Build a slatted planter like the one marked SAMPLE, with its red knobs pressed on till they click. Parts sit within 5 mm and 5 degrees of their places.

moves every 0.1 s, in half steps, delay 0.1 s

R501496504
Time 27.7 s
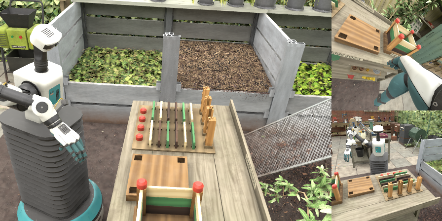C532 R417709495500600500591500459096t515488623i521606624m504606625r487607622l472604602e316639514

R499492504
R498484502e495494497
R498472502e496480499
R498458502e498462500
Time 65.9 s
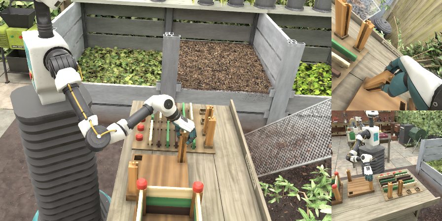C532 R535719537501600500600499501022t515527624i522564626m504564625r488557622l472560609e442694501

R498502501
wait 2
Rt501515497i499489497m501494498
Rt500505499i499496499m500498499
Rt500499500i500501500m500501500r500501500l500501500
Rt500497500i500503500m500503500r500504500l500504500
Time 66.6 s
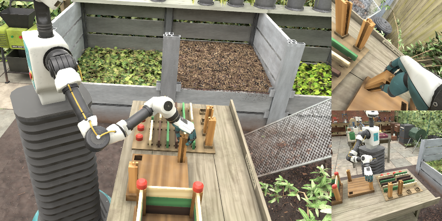C532 R535720537501600500600499502023t515526624i521564626m504564625r488557622l472560609e441695501

Rt500495500i501505500m500505500r500506500l500506500
Rt500483500i500518499m500517500r500519500l500519500
Rt500477499i500519499m500517500r500524500l501522500
Rt500478499i499513500m500514500l501516500
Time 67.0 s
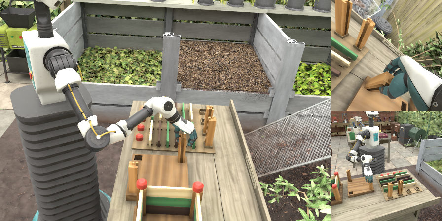C532 R535721537501600500600499501045t515517624i522577626m504576626r487571622l472574610e441695501

Rt500492500m500506500r500510499
Rt500503501l500504499
Rt500506501
hold
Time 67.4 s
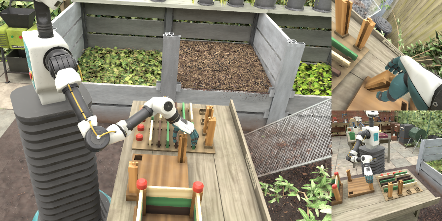C532 R535721537501600500600499501066t515505624i521585626m504585626r487586621l473586609e441695501

Rt500502500l500501500
hold
R499492502t500501500
R499464502
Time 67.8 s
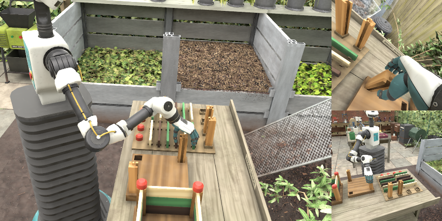C532 R535721537501600500600499501063t515508625i521585626m504585626r487586621l472588609e441695501

R499432504
R505402510
R515396519
R536422538
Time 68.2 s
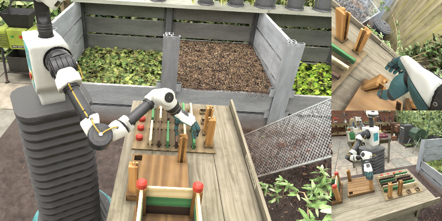C532 R536708538501600500600499501063t515508625i521585626m504585626r487586621l472588609e445691499

R553464558500502500500
R569494576
R579502585
R584504588500502500500
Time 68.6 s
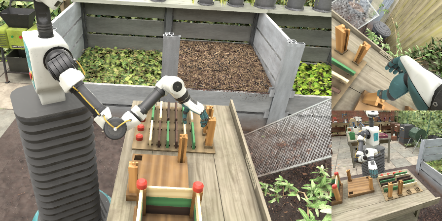C532 R547701549501600500600499500063t515508625i521585626m504585626r487586621l472588609e456695522

R584506588
R582506588498502499500
R584506588498502499500
R572512579
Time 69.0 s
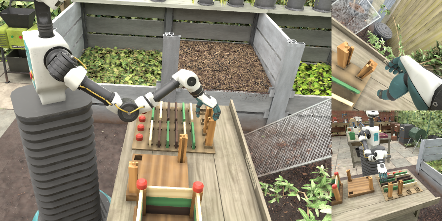C532 R563702566499600500600501499063t515508625i521585626m504585626r487586621l472588609e467689550

R555524561
R531528537501502498500
R512518514
hold
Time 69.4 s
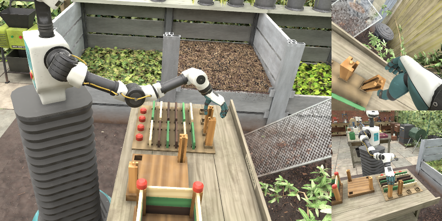C532 R573706577499600500600501499062t515508625i521585626m504586626r487586621l472588609e472678564

hold
hold
hold
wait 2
R496498499
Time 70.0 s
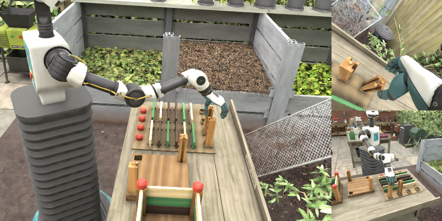C532 R573707577500600500600500498062t515508625i521585626m504585626r487586621l472588609e472677564

hold
hold
hold
R496512501t500505500i500496500m500494500r500494500l500494500
R496530501t500511500i500490500m500488500r500488500l500488500
